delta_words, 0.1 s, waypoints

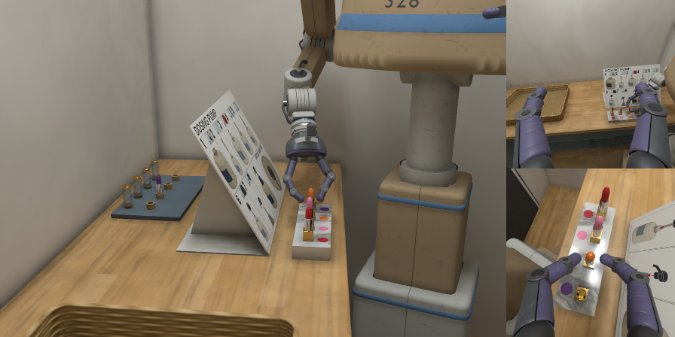R 119 413 1089, 4 76 -65, -100 0 -6, 26, tips 0 -22 146, 0 21 146. L 369 25 812, -97 15 17, 18 3 98, 126, tips 0 75 146, 0 -74 147. Base. Camera 1354, 0 30 95, 100 1 0

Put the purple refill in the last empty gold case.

R left 2 up 28 near 8 tipaway 0 open 1t500500500i500501500 L right 0 B500500501
